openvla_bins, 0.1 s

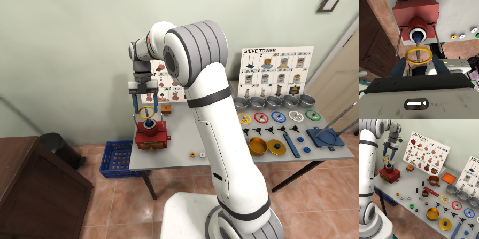R -139 -40 685, 2 93 37, 100 -4 4, 69. Base. Camera 731, 0 -63 -78

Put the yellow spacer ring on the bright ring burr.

128 137 139 128 128 128 136 128 128 128
